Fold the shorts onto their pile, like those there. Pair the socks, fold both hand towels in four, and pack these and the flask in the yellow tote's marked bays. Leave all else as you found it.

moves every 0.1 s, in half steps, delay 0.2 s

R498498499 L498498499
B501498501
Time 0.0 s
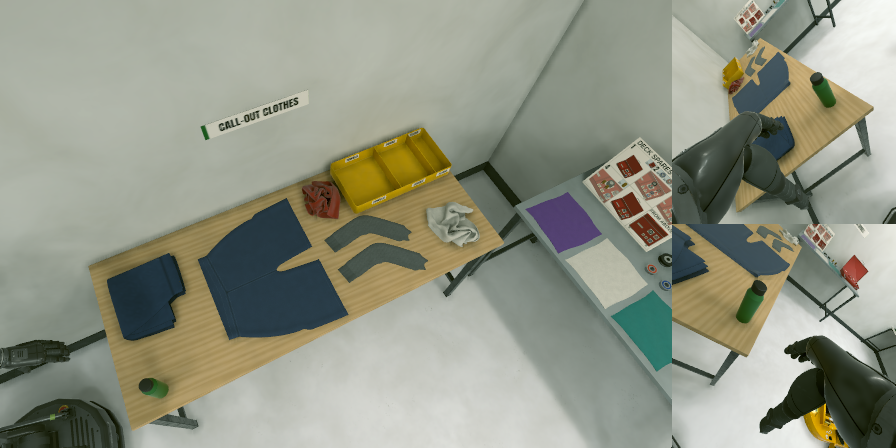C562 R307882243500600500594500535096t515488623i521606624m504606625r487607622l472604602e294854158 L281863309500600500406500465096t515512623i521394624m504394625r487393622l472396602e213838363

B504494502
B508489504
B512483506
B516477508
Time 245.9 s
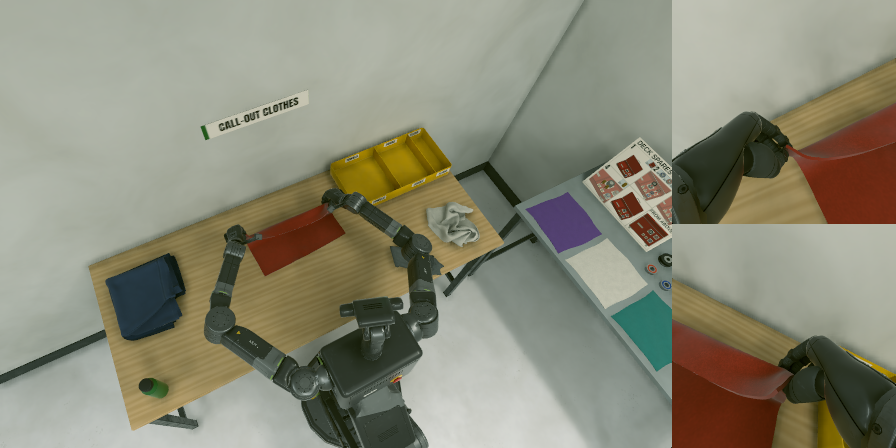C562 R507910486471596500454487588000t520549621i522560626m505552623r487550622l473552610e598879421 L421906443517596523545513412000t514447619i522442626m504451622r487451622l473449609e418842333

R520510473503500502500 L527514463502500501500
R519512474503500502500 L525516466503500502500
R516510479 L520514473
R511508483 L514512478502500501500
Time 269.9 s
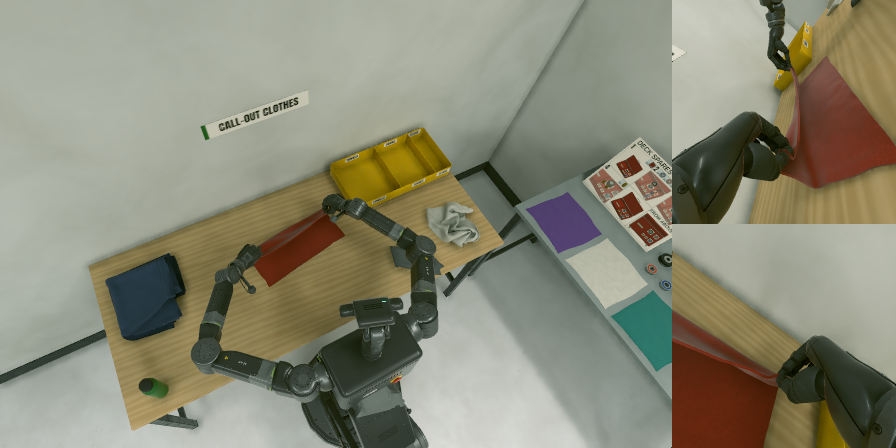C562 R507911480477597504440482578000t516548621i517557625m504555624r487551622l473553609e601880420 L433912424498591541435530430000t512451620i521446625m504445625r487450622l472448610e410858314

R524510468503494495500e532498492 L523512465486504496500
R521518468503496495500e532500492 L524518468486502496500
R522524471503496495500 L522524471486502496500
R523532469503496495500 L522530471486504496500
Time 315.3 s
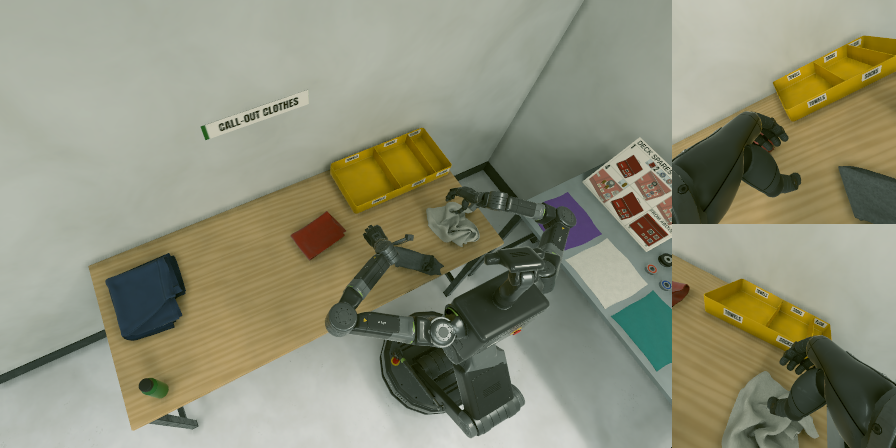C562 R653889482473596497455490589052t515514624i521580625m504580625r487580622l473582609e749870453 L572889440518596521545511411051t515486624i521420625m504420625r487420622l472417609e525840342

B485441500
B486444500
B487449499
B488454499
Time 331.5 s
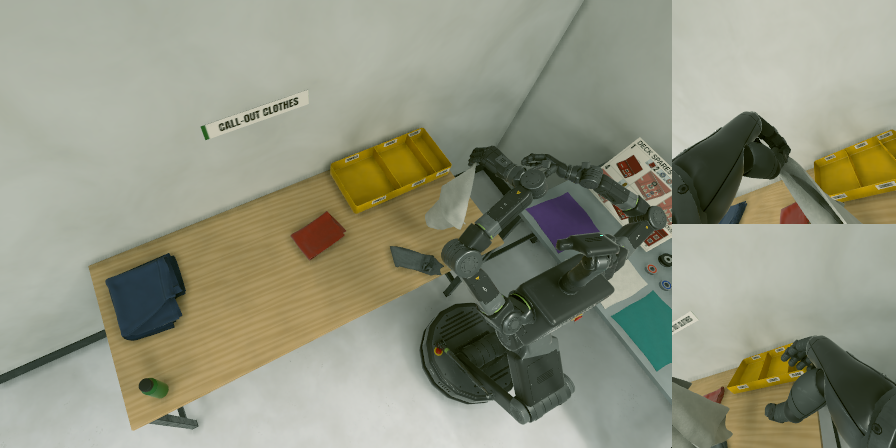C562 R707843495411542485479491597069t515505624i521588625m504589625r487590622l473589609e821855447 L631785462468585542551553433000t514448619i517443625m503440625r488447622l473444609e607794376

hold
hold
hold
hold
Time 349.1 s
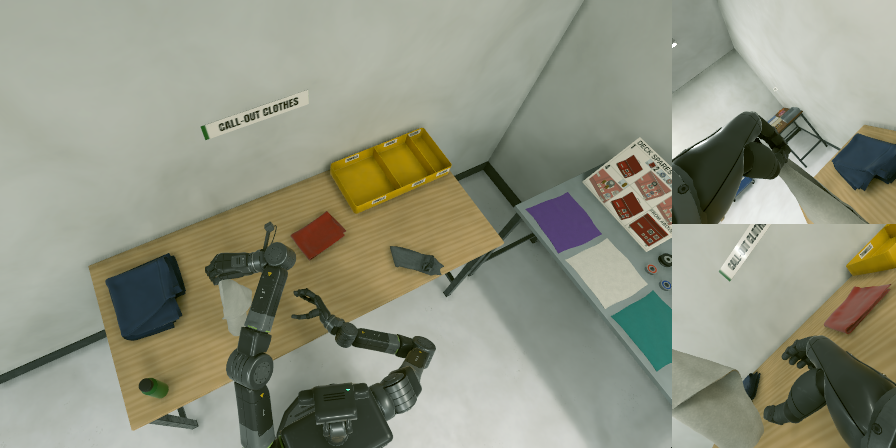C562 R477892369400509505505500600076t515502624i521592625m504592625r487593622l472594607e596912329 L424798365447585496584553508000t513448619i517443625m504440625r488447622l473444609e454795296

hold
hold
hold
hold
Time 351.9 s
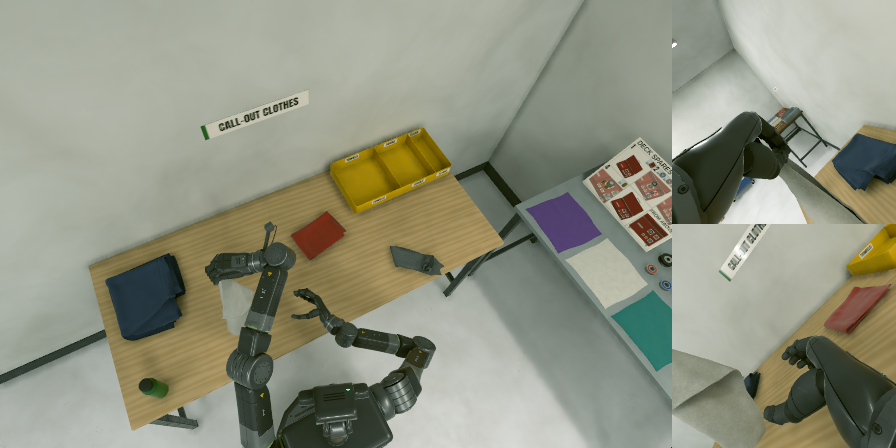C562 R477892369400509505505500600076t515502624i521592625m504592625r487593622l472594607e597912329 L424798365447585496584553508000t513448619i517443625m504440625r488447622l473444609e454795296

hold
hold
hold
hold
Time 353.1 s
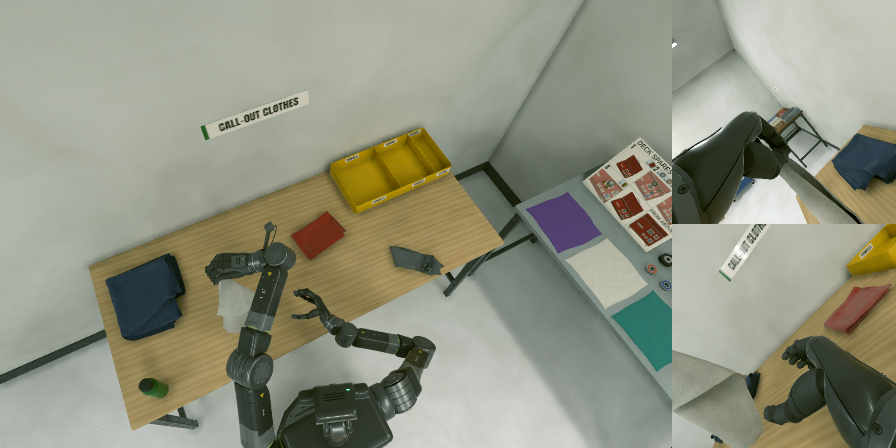C562 R477892369400509505505500600076t515502624i521592625m504592625r487593622l472594607e597912329 L424798365447585496584553508000t513448619i517443625m504440625r488447622l473444609e454795296

hold
hold
hold
hold
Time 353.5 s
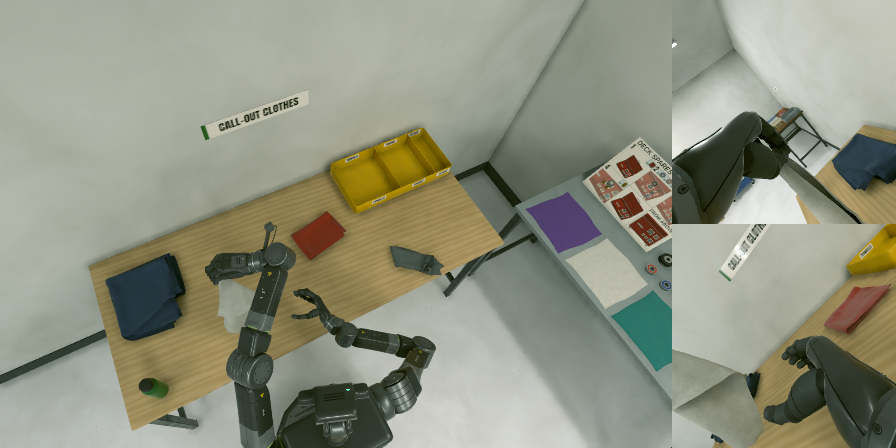C562 R477892369400509505505500600076t515502624i521592625m504592625r487593622l472594607e597912329 L424798365447585496584553508000t513448619i517443625m504440625r488447622l473444609e454795296

hold
hold
hold
hold
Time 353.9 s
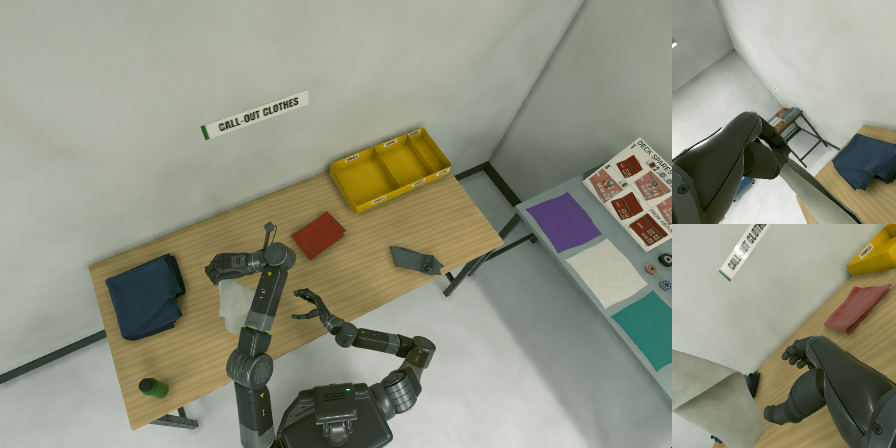C562 R477892369400509505505500600076t515502624i521592625m504592625r487593622l472594607e597912329 L424798365447585496584553508000t513448619i517443625m504440625r488447622l473444609e454795296

hold
hold
hold
hold
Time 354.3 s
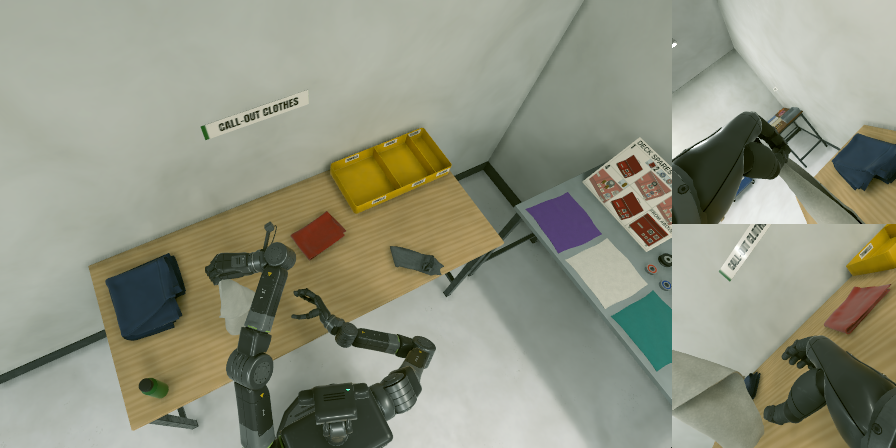C562 R477892369400509505505500600076t515502624i521592625m504592625r487593622l472594607e597912329 L424798365447585496584553508000t513448619i517443625m504440625r488447622l473444609e454795296

hold
hold
hold
hold
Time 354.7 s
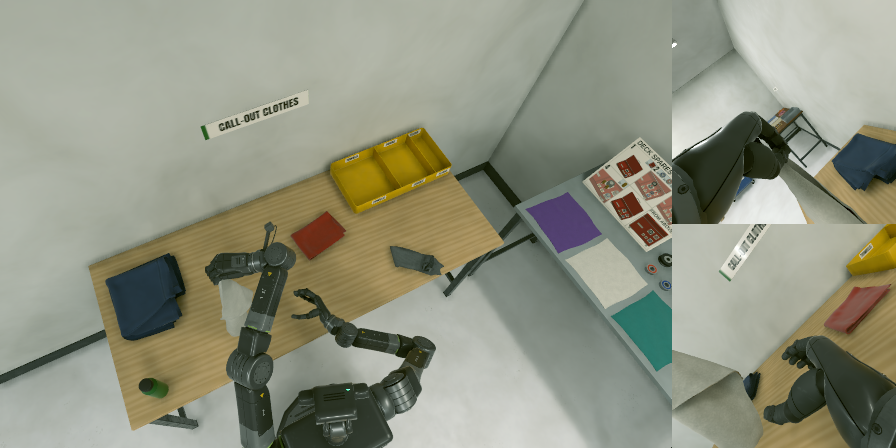C562 R477892369400509505505500600076t515502624i521592625m504592625r487593622l472594607e597912329 L424798365447585496584553508000t513448619i517443625m504440625r488447622l473444609e454795296

hold
hold
hold
hold
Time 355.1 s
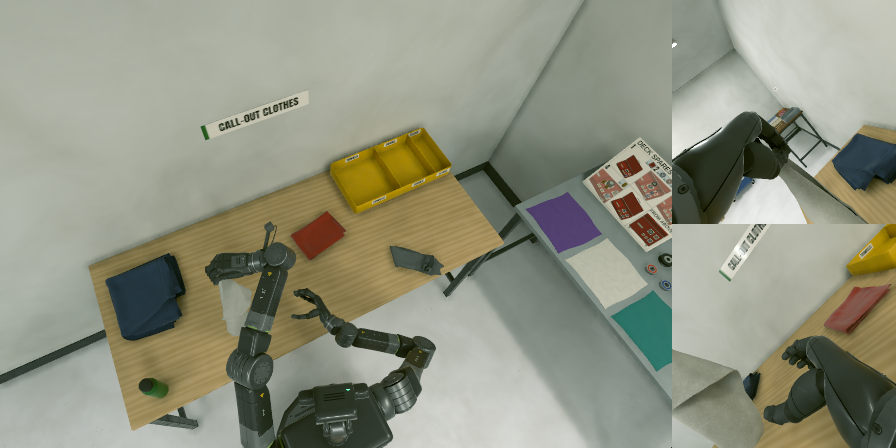C562 R477892369400509505505500600076t515502624i521592625m504592625r487593622l472594607e597912329 L424798365447585496584553508000t513448619i517443625m504440625r488447622l473444609e454795296

hold
hold
hold
hold
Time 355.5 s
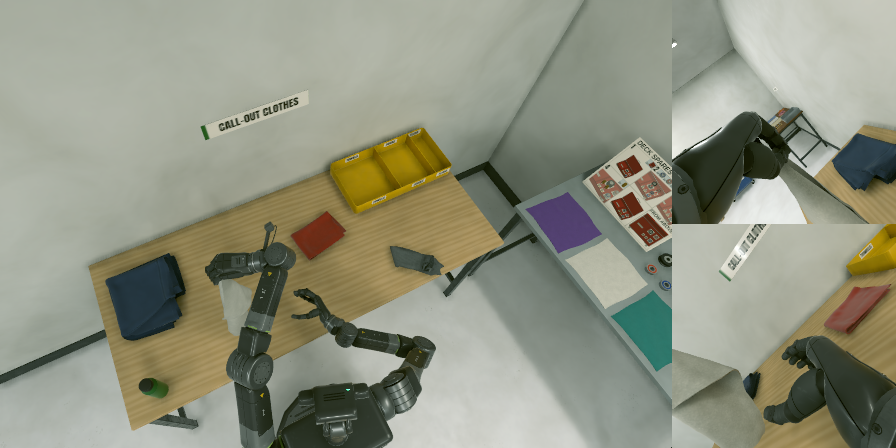C562 R477892369400509505505500600076t515502624i521592625m504592625r487593622l472594607e597912329 L424798365447585496584553508000t513448619i517443625m504440625r488447622l473444609e454795296

hold
hold
L499498494500504500500
L499498494500508500500
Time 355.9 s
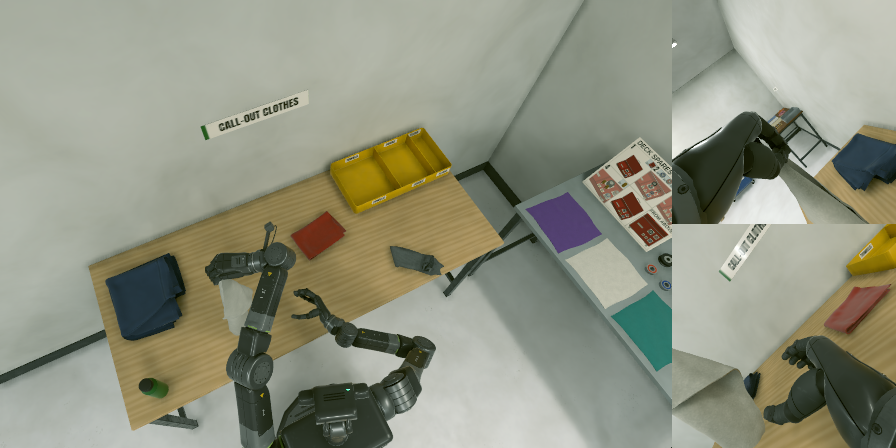C562 R477892369400509505505500600076t515502624i521592625m504592625r487593622l472594607e597912329 L424798365447585496584553508000t513448619i517443625m504440625r488447622l473444609e454795296

L499496494500510500500
L499496494500514500500e472490484
L498498496498516499500
L496498495501518498500
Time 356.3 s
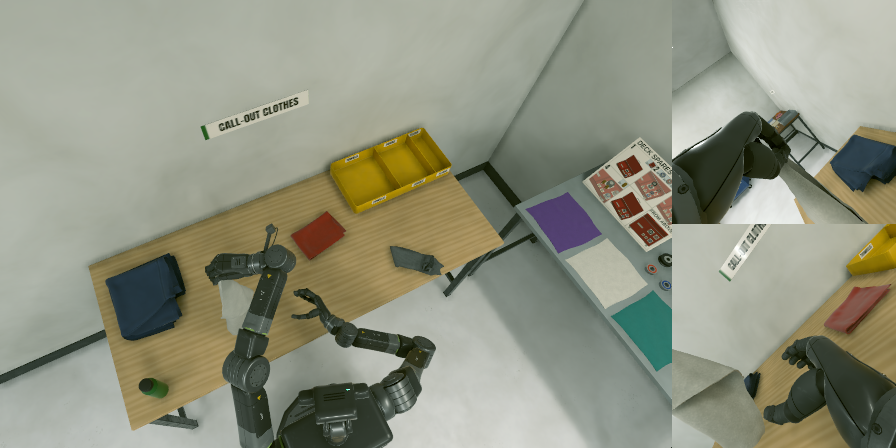C562 R477892369400509505505500600076t515502624i521592625m504592625r487593622l472594607e596912329 L424798365447584499584553503000t513448619i517443625m504440625r488447622l473444609e450792293

L499498494501518498500
L500498493500520500500
L499498494500520500500
L499496494500518500500
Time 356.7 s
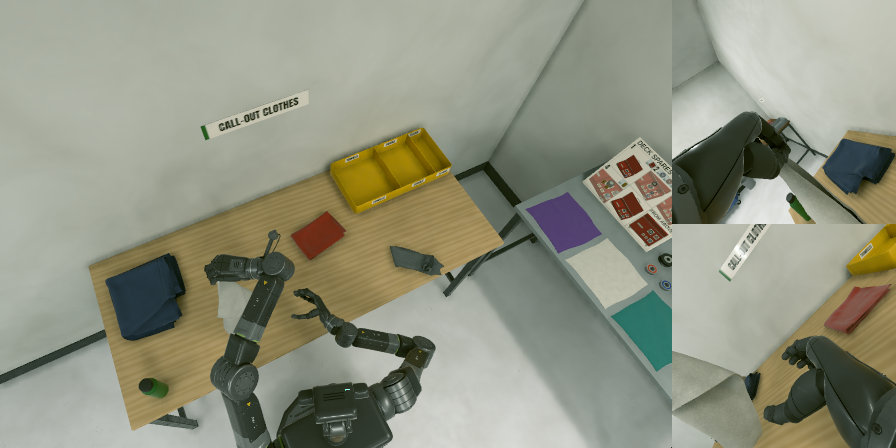C562 R477892369400509505505500600076t515502624i521592625m504592625r487593622l472594607e597912329 L424798365447585506584553490000t513448619i517443625m504440625r488447622l473444609e443790288

L498496496501518498500
L498498496501520498500
L496498495500520500500
L499498494500520500500
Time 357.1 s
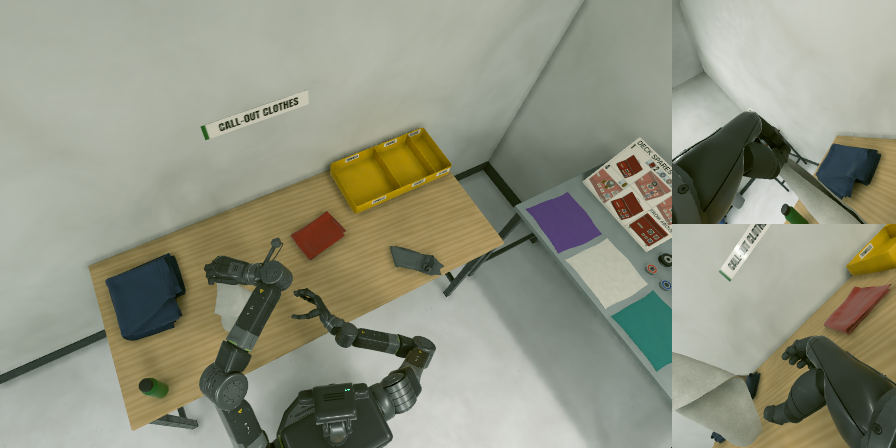C562 R477892369400509505505500600076t515502624i521592625m504592625r487593622l472594607e597912329 L424798365449585514582553478000t513448619i517443625m504440625r488447622l473444609e437788282

L499498494500518500500
L499498494500518500500
L498498496501518498500
L498498496501518498500
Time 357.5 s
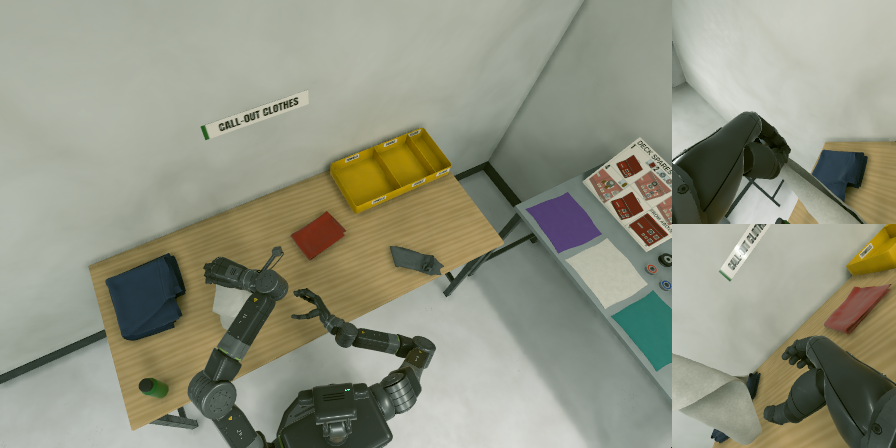C562 R477892369400509505505500600076t515502624i521592625m504592625r487593622l472594607e597912329 L424798365451585521578553467000t513448619i517443625m504440625r488447622l473444609e431787278

L498498496500518500500
L499498494500516500500
L498498496500512500500
L498498496500510500500m501511495
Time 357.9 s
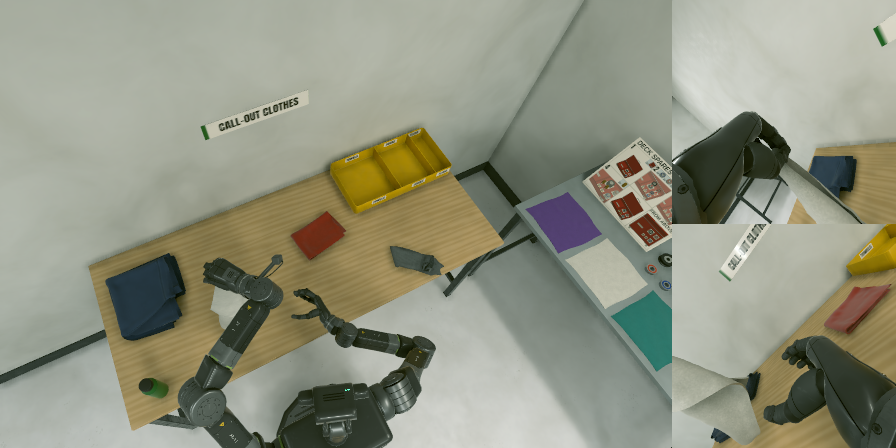C562 R477892369400509505505500600076t515502624i521592625m504592625r487593622l472594607e597912329 L424798365454585527573553457000t513448619i517443625m504440625r488447622l473444609e426787274

hold
hold
hold
hold
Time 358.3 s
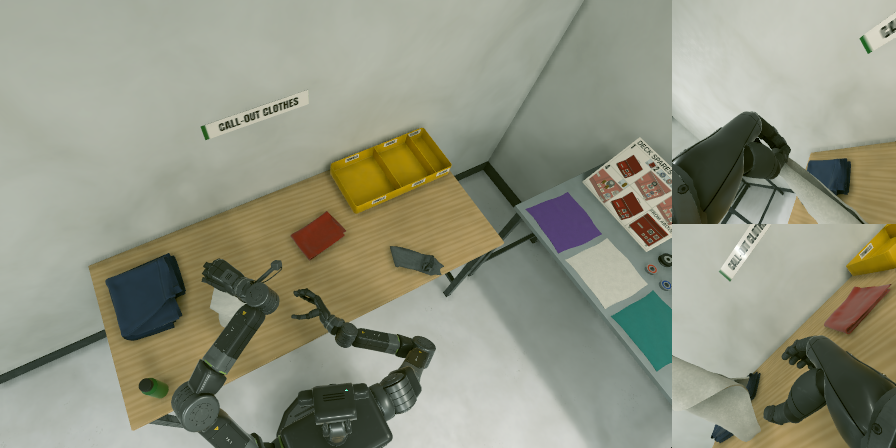C562 R477892369400509505505500600076t515502624i521592625m504592625r487593622l472594607e597912329 L424798365455585529571553454000t513448619i517443625m504440625r488447622l473444609e424788272

hold
L501498498
hold
hold
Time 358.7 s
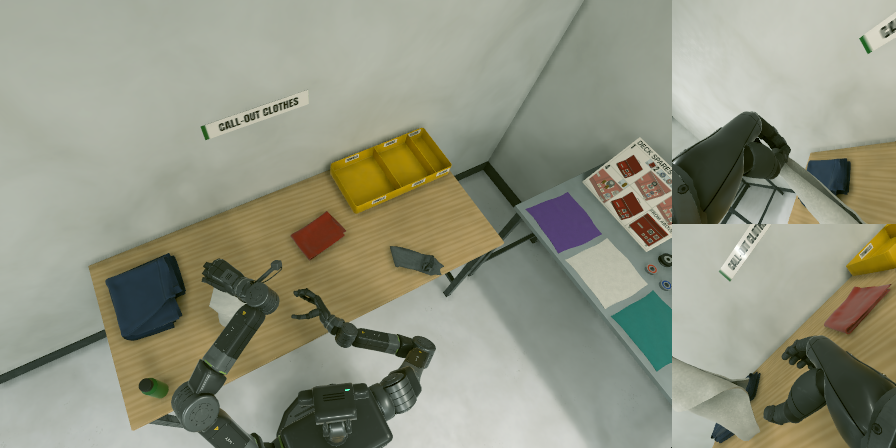C562 R477892369400509505505500600076t515502624i521592625m504592625r487593622l472594607e597912329 L424798365456585529571553454000t513448619i517443625m504440625r488447622l473444609e424788273

hold
hold
hold
hold
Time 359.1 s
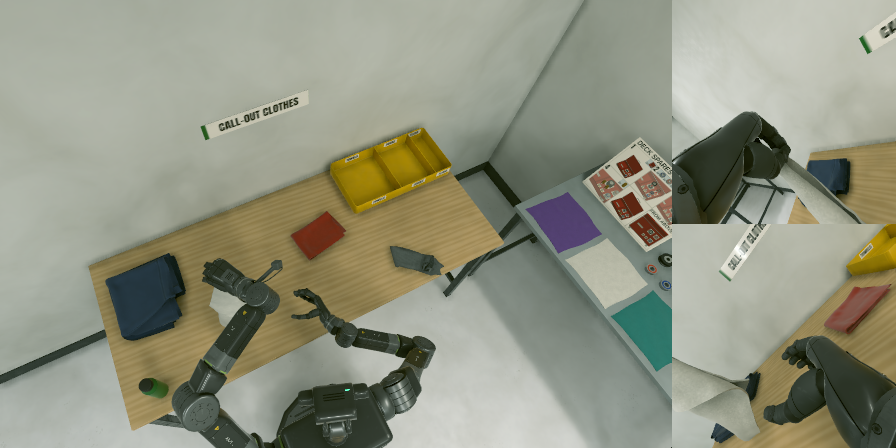C562 R477892369400509505505500600076t515502624i521592625m504592625r487593622l472594607e597912329 L424798365456585529571553454000t513448619i517443625m504440625r488447622l473444609e424788273

hold
hold
hold
hold
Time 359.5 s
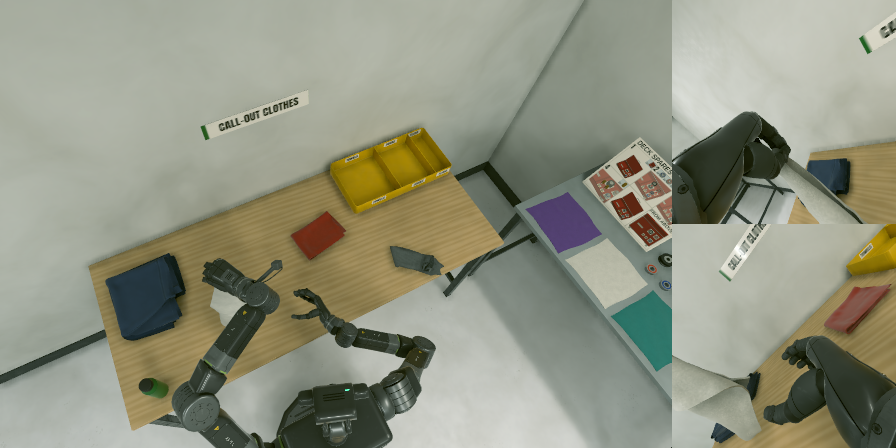C562 R477892369400509505505500600076t515502624i521592625m504592625r487593622l472594607e597912329 L424798365456585529571553454000t513448619i517443625m504440625r488447622l473444609e424788273

hold
hold
hold
hold
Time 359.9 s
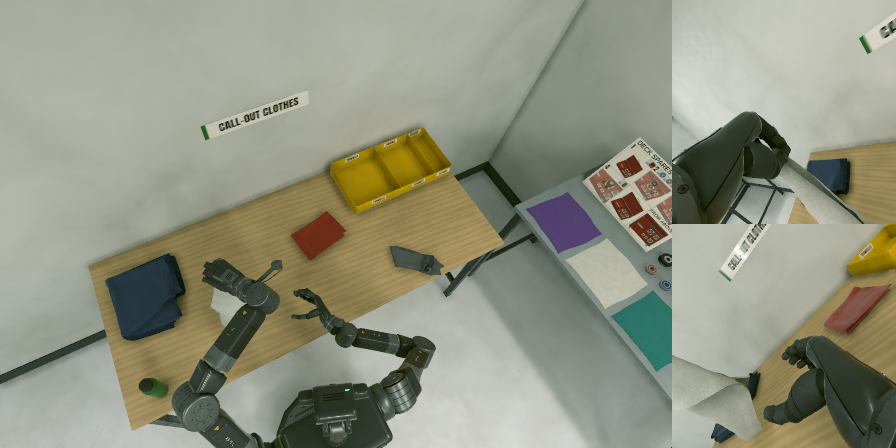C562 R477892369400509505505500600076t515502624i521592625m504592625r487593622l472594607e597912329 L424798365456585529571553454000t513448619i517443625m504440625r488447622l473444609e424788273

hold
hold
hold
hold
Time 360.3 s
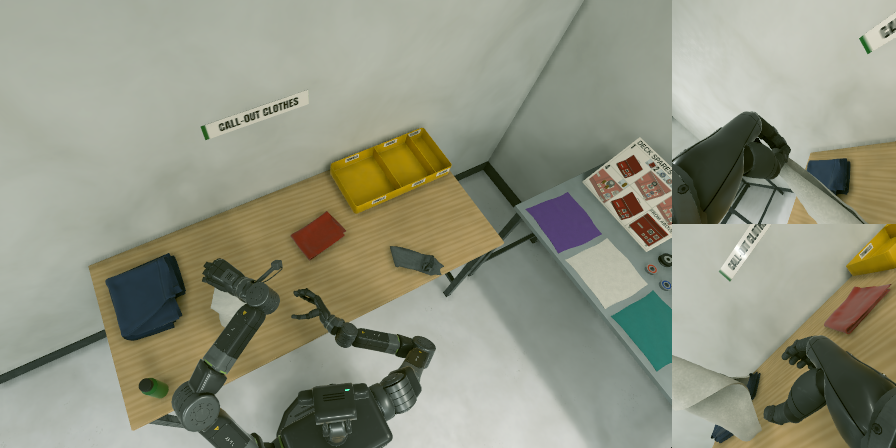C562 R477892369400509505505500600076t515502624i521592625m504592625r487593622l472594607e597912329 L424798365456585529571553454000t513448619i517443625m504440625r488447622l473444609e424788273

hold
hold
hold
R491498503504496501500t500501500i500499500r500499500l500499500
R481496511508490503500t500502500i500497500m500497500r500498500l500497501
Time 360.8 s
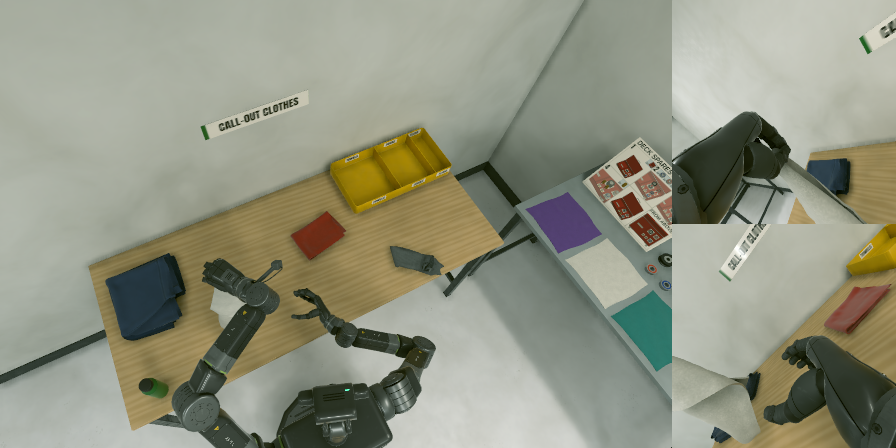C562 R477892369400509505505500600076t515502624i521592625m504592625r487593622l472594607e597912329 L424798365456585529571553454000t513448619i517443625m504440625r488447622l473444609e424788273

R471494519509486504500t500504500m500498500r500497500 L499498497
R465494524514482504500t500514500i500493500m500496500r500495500l499499500
R458492527517478507500t500504500i500497500m500496500
R454492529517476507500t500508500i500494500m500496500r500495500l499498500
